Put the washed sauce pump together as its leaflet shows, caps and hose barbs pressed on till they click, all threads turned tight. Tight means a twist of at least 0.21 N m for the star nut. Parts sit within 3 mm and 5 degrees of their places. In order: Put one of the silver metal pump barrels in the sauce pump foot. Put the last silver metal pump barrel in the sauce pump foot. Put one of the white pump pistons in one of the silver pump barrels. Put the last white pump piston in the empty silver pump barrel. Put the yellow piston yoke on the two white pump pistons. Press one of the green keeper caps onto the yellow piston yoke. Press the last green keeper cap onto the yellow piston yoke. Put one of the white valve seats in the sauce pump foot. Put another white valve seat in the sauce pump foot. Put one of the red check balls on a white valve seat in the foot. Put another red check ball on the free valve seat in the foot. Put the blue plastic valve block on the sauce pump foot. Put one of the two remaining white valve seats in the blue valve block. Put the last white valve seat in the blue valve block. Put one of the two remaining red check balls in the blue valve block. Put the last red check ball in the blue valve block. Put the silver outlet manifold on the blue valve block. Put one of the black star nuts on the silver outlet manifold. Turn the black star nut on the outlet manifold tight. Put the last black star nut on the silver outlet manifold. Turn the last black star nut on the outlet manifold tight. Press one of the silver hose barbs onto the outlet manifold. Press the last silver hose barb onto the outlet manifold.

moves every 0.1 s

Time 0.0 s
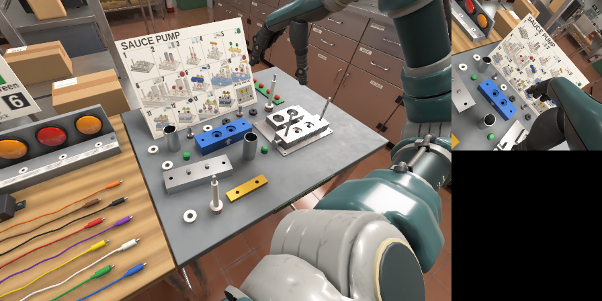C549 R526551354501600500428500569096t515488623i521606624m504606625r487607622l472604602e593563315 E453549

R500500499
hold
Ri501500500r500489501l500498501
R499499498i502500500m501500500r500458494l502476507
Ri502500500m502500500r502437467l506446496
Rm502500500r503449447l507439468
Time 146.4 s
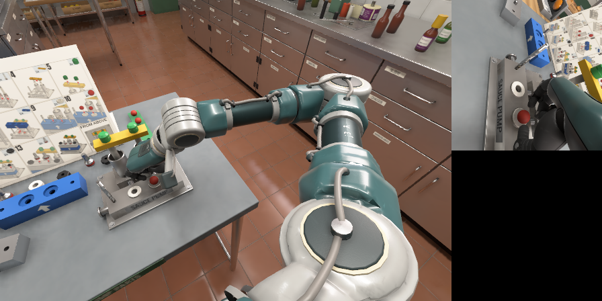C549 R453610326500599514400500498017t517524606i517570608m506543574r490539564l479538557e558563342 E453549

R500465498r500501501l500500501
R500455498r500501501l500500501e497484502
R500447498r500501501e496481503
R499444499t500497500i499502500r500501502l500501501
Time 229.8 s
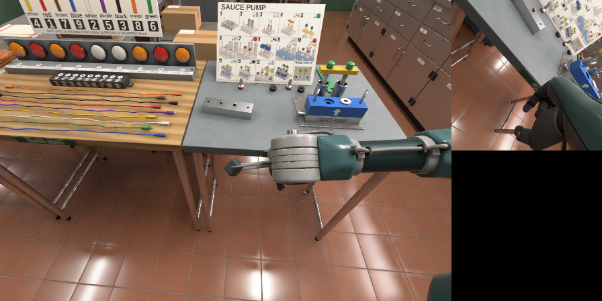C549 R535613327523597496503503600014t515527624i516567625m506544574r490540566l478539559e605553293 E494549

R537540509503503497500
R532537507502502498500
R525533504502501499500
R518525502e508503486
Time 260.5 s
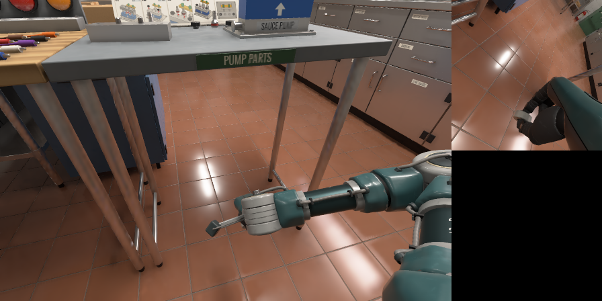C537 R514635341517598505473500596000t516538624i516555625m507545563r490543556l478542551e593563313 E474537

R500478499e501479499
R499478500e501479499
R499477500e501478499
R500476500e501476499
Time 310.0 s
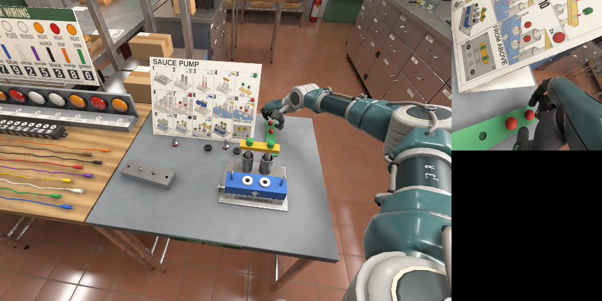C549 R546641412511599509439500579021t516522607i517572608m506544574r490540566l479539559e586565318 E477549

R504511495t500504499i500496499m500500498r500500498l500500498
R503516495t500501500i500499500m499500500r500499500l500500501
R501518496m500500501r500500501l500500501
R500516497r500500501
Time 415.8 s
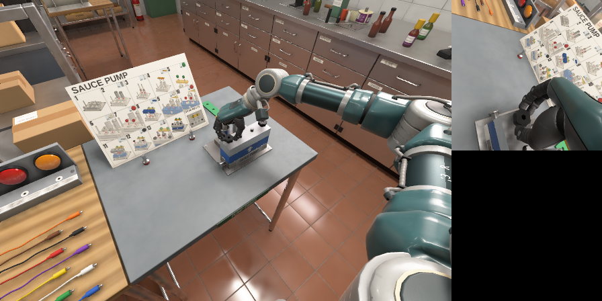C549 R502619372500600500401500516024t515527624i524566626m507566625r490543556l478542551e588562317 E477549

R499504499
R499503498
R500499498t502515496i498490497m499493497
Rt502516496
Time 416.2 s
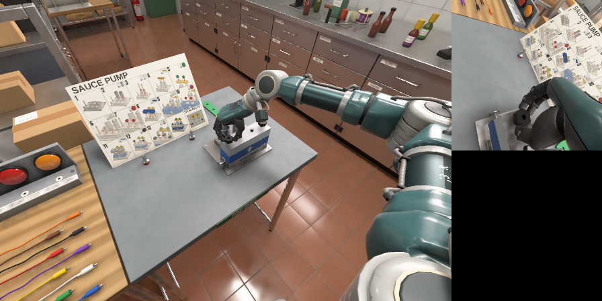C549 R502620372500600500401500516023t515527624i524566626m506565625r490543556l478542551e588562317 E477549

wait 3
R499499499
Rt502513497i499491498m500495499
R499499498500501499500t501508498i499493498m500497499
R499500498500502500500t501507498i499494498
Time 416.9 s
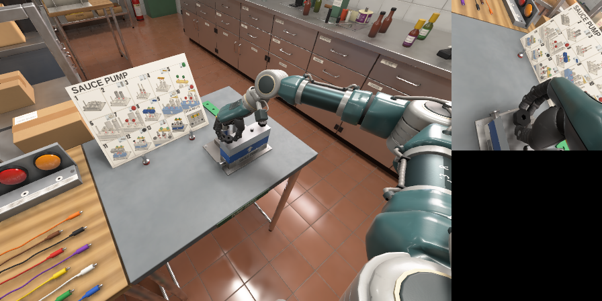C549 R502620372500600500401500517024t515527624i524566626m506566626r490543556l478542551e588562317 E477549

R499500498500513500500t501505499i499495499m500498499
R500500498500527500500r500499501l501499501
R500500498500537499500t502508498i499495499r500499502l501499502
R500501498499539499500t502509498i499494498m500497499r500500501l500500501
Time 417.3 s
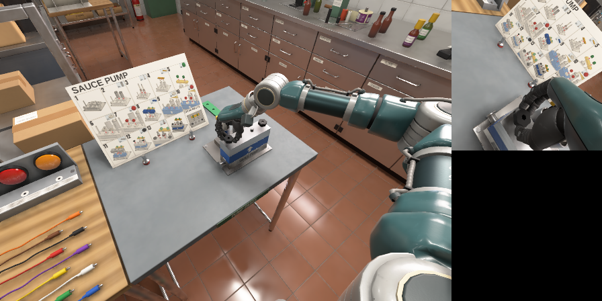C549 R502620372500600500411500546024t515527624i524566626m506566625r490542557l479541552e591560315 E477549

R500501498499539499500t502509498i499493498m500496499
R500501498499539499500t502511498i499492498m500495499r500501499l500501499
R500501498500543499500t502513497i499491498m500494498r500501499
R500501498500548499500
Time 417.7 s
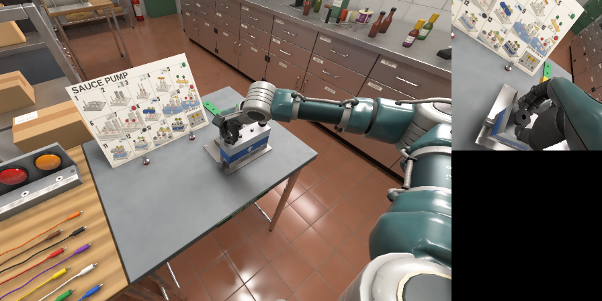C549 R502620372500600500456500590023t515527624i524566626m506565625r490543557l478542552e590561316 E477549

R499502498500553499500t501512497r500500499l500500499
R499502498499556499500t501511497i498492498m500496498
R499502498499558499500t501510498m500496499
R500502498499559499500t502510498i499493498m500497499e453511524
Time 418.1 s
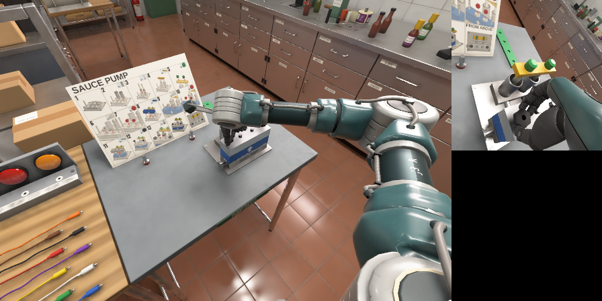C549 R502620372499600500531500595024t514526624i524565625m506565625r490543556l478542551e578565324 E477549

R500502498498559498500
R499503497498558498500i499494499e451503519
R499503497498544498500t501505499i499498500m500499500e463492514
Rt501500500i499500500m500501500
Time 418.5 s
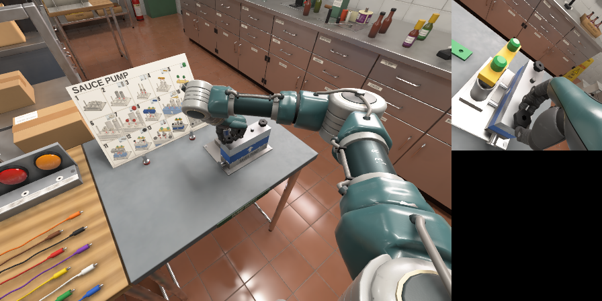C549 R502620372499600501582500557024t514526624i524565626m506565625r490543556l478542551e560566332 E477549

R500502498499492499500t500499500i500501500e503484501
R500501498499466500500t501498500i500502500m500502500
R500499498500449501500t500498500i500502500m500502500
R500499498500443501500t500498500i500503500m500503500
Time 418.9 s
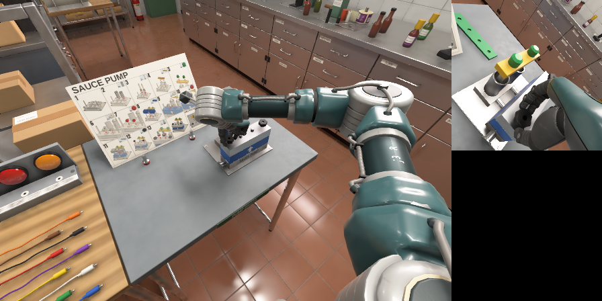C549 R502620372500600500549500587029t514523625i524568626m506567625r490543556l478542551e568560329 E477549

R500498499501442501500
R499498499501441500500
R499498499501443501500i500501500m500501500r500499502l501498504
R499498499501447501500t501501500r500498506l500499503e530493479
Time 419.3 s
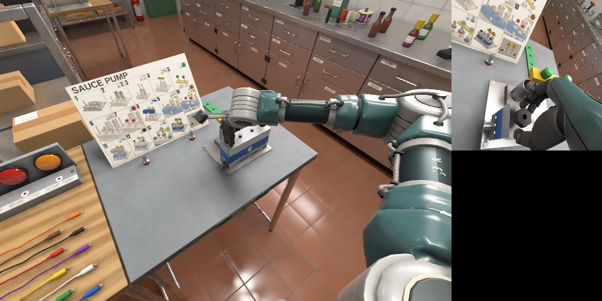C549 R502620372501600499472501596032t514522625i524570626m506569625r490542557l478541553e585559320 E477549

R499498499501451502500m500501500r500500505l501498506
R499498499501456502500r500499502
R499498500500459501500r500500502l501499504
R499498500500461501500r500500502l500500502
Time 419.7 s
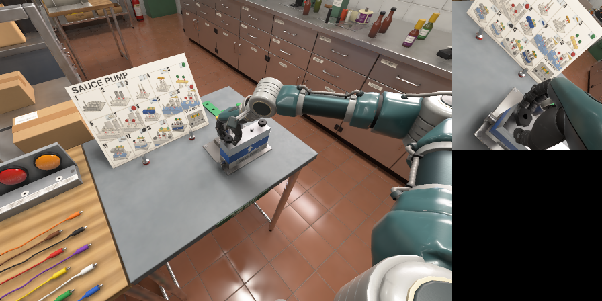C549 R502620372501600499422502563032t515523625i524570626m506570625r490541562l479539558e591557315 E477549

R498497500501461502500r500500502l500500502
R499498499501462502500r500500502
R499498499501466501500t500505500i500495500m500497500r500499503
R499499498500479501500i500494500m500496501
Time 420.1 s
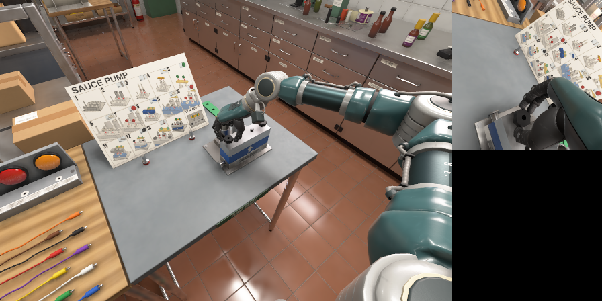C549 R502620372500600500403500523030t515524625i524569626m506570625r490541565l479539559e588559317 E477549

R499500498500497500500m500496501
R500500498500518500500t500507498i499497499m500499499
R500500499500532499500t501516496i499494498m500496497r500500497l500500498
R500500499500538499500t502518495i498492497m500494497l501500497
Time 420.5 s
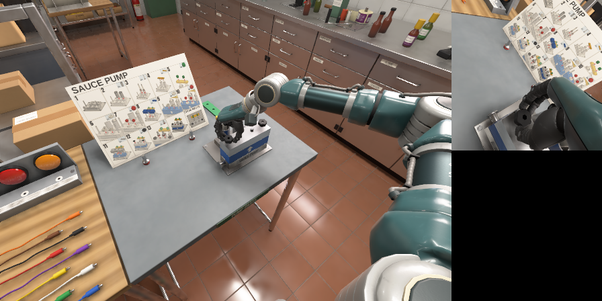C549 R502620372500600500410501545024t514527624i524566626m506567625r490540565l478539558e590558316 E477549

R500500499500538499500t503516496r500500497
R499500499500538500500t503516496i498490498m500492498r500500497l501501497
R500500499500540500500r500500497
R500500499500544500500m499493498r500500497l500500498
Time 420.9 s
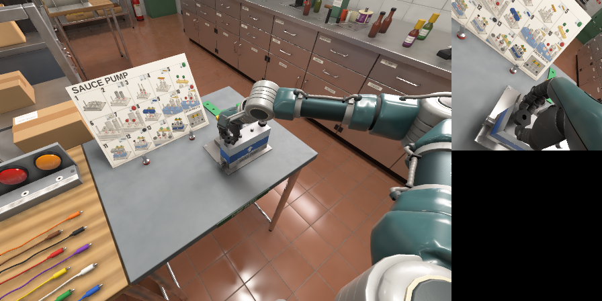C549 R502620372500600500440500580024t515527624i524566626m507566625r490540561l479540555e590558316 E477549

R500501499499549499500t502514496i499492498m499495498r500500497l500500498
R499501499499553499500t502512497i499493498m500496499l500500498
R499501499499556499500t501511497i499494498m500497499r500501497l500501498
R500502499499558499500t501510497l500501498e456508525
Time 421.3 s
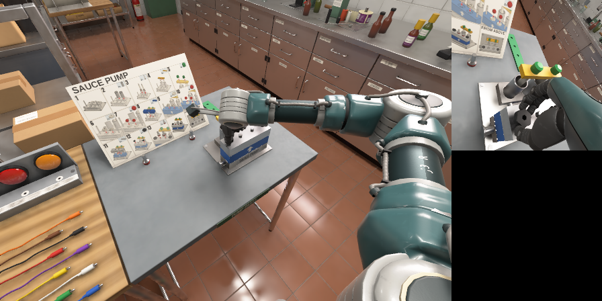C549 R502620372499600500517500599024t515527624i524566625m506566625r490541558l479540552e580561323 E477549

R500502498499559499500m500498499
R500502498499559498500t502513497m500497499r499501499l500501499e450508521
R500502497498556498500t502512497e452498518
R500501497498538499500t501505500i500498500m500499500r500501500e467489512
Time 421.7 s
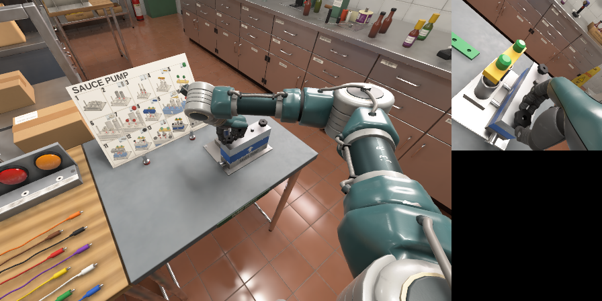C549 R502620372499600501577500564024t514526624i524566625m506566625r490542556l478542551e562563331 E477549

R500501497499514499500t500499500i500501500m500501500r501499500l500499501e488485505
R500501497499483500500t500498500i500501500m500501500e510486498
R500501498500459500500t500498500i500502500m500502500
R500499499500446501500t500498500i500502500m500502500
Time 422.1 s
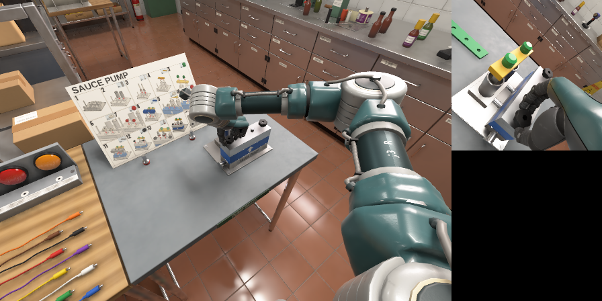C549 R502620372500600500568500573028t514524624i524568625m506567625r491541557l478541552e564557331 E477549

R500499499501442501500
R499498499501441501500
R499498499501442501500i500501500r500500502l501500501e545496474
R499498499501445501500m500501500r499499504l500500503
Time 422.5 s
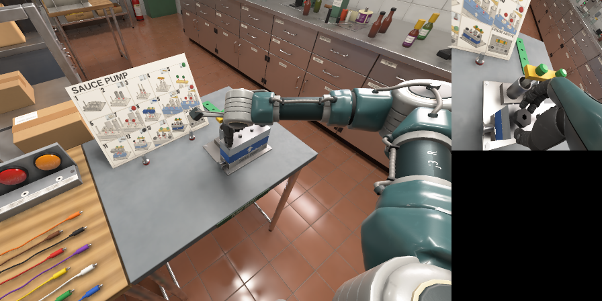C549 R502620372501600499495501600031t514523624i524569625m506569625r491541557l478541552e582556322 E477549

R499498499501449501500t501500500l500499503
R499499499501454501500r499500506e520495486
R499498500501459502500r500501504l500500502
R499498500500462502500r500501503l501500502
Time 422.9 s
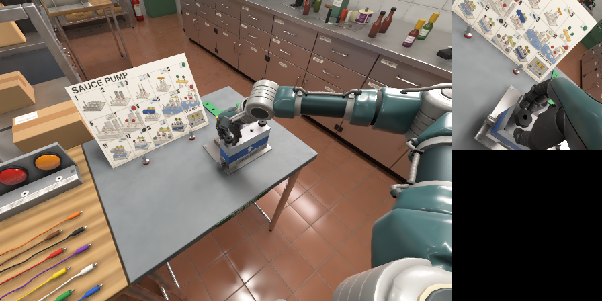C549 R502621371501600500435501576032t515523624i524570625m506570625r490540563l478540555e590554316 E477549

R499498500500463501500r500500502
R499498500501463501500r500500502l500500502
R499498499501463501500l500500502
R499498499501466502500r500500501e491517506
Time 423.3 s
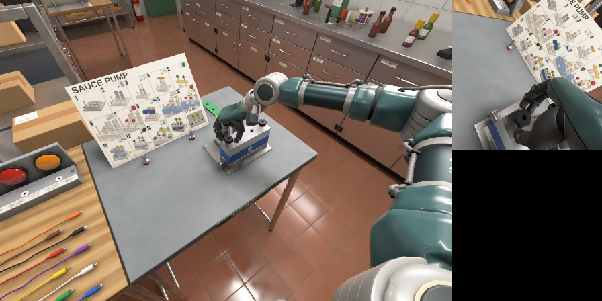C549 R502620372501600500404501529032t515523624i524570625m506570625r490540566l478540558e589555317 E477549

R498498498500478502500
R499500498500491501500l501499501
R500499498
hold
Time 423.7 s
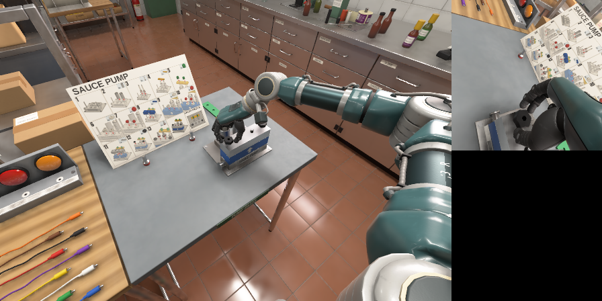C549 R502621372500600500401500516032t515523624i524570625m506570625r490540566l479539559e587560318 E477549

Rt500501500i500499500
Rt500505500i500495500m500496501
R499500499500501499500
R499500499500510499500t500505500m500496500
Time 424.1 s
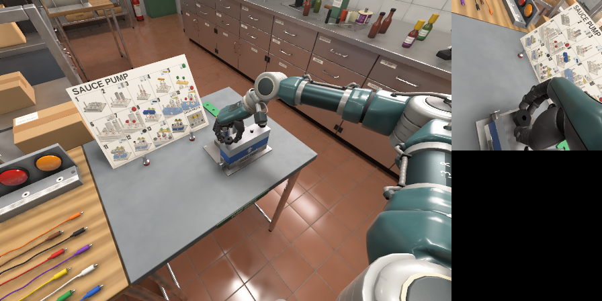C549 R502621372500600500401500516027t515525625i524567626m506567626r490540566l479539559e587560318 E477549

R500500499500524499500t500507498i499497499m500498498r500500499l500500499
R500501499500534500500t501516495i498494498m500495497r500500497l500500498
R500501498500537500500t502518494i498492497m500494497l501500497
R500500499499538500500t502511497i499494498m500496498r500500497
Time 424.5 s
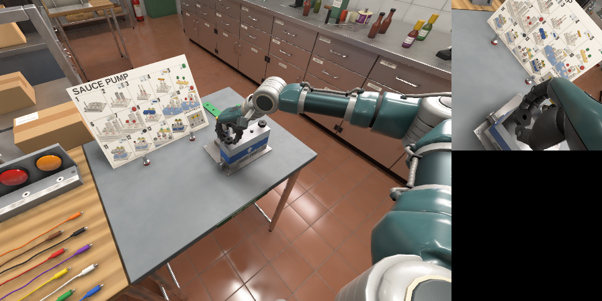C549 R502622372500600500419500559024t514528624i524567625m506567625r490540564l479539557e591558316 E477549

R499500499499538499500t502514497i499492498m500494498r500500497l501501497
R499501499500541499500t503519494i498489497m499491497r500500497
R499501499500545499500t503519494i498490497m499492497r500500497l500500498
R500501499500549500500t503521493i498490497m500492497r500500497l500500498
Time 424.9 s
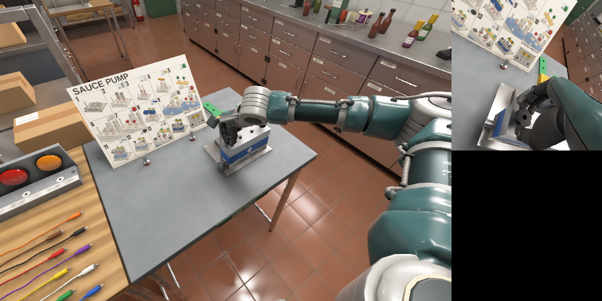C549 R502621372500600499457501590023t515528624i524566625m506566624r490540561l479540554e588559317 E477549

R500501499500553499500t503522493i498489497m500491497l500500498
R500501499499556499500r500501497l500501498
R500502499499558499500t502521493e454509525
R500502498499559499500i499490497m500492497l500501499
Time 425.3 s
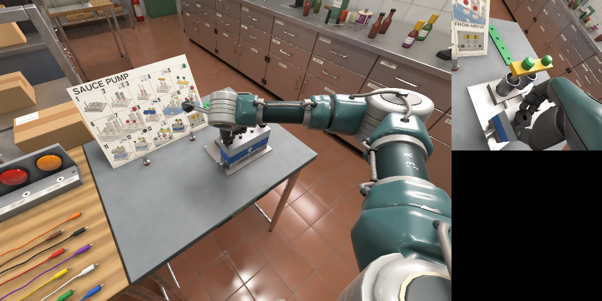C549 R502621372499600500531500595023t515527624i523565625m506566624r490541557l479540552e575562326 E477549

R501502498498559498500t502520494m500493498r499501499l500501499e451507520
R500502497497553498500t502514496i499494498m500495498r500501499e456500516
R500502497498533498500t501504499i499498500m500498500r500500501e472492510
R500501497499508499500t500499500i499501500m499500500r500499501l500499501e491488504
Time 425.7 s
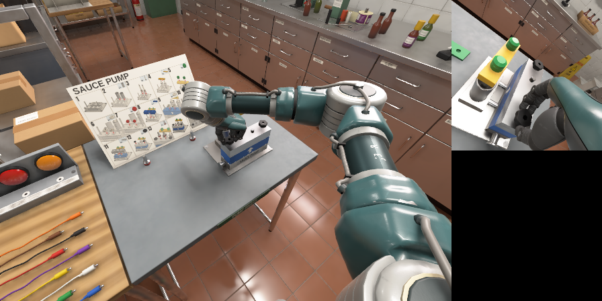C549 R502621372500600501584500554024t514527624i524566625m506567624r490541557l478541551e559562332 E477549

R501501497500478500500t501499500i500501500m500501500
R501501498500456500500t501499500i500502500m500502500e532487490
R501500498500444500500t500499500
R500498499500442501500m500501500
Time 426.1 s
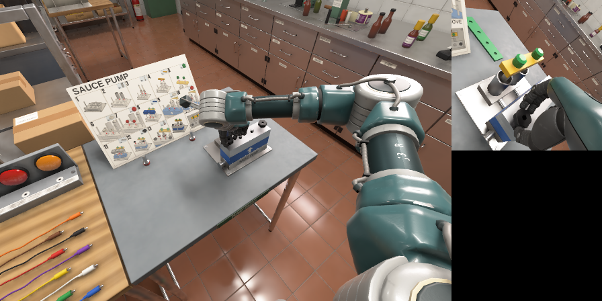C549 R502621372500600500540500592029t515524624i524568625m506568624r490540558l478540552e569557329 E477549

R499499499500441501500
R499499499501442501500
R499498499501446501500
R499498499501450501500i500501500r500500502l501500502
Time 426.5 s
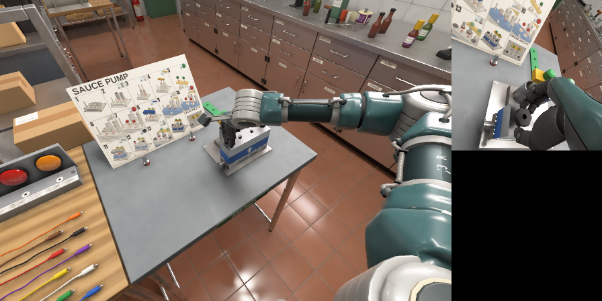C549 R502622372501600499466501594030t515524624i524569625m506568624r490540558l478540552e585557320 E477549

R499498499501454501500e518493487
R499498499501459502500
R499497500500462502500r500500501
R499498500500463501500t500499500m500501500r500500502l500500502
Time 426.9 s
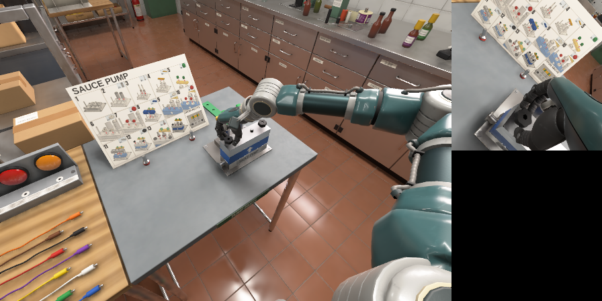C549 R502621372501600499420501561030t515524624i524569625m506569624r490540560l479540554e590554316 E477549

R499498500501464501500l500499502
R499499499501464502500r500500502l500500502
R499499498501468502500t500503500i500497500m500497501r500500505l500499504
R499498498500481501500t500504500i500496500
